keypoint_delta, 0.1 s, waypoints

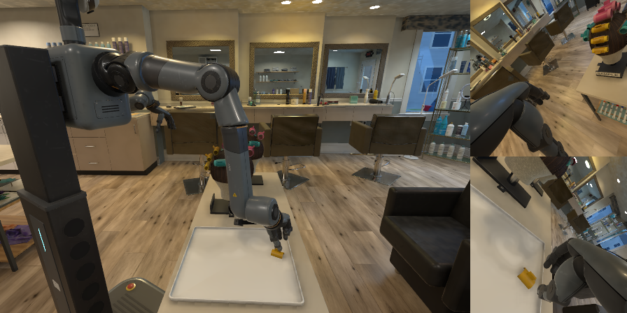R 149 500 636, 28 96 0, 36 -10 93, 32, tips 17 23 123, 26 71 124, 6 71 124, -13 40 67. L -394 236 1266, 0 100 0, -51 0 -86, 96, tips 17 13 122, 29 -106 123, 6 -107 125, -18 -107 121. Base. Camera 568, 0 30 95, 100 1 0

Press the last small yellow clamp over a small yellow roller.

R493530510504499509496502488t500506500i500495500m500491500r500500500 L501500500 B500500500
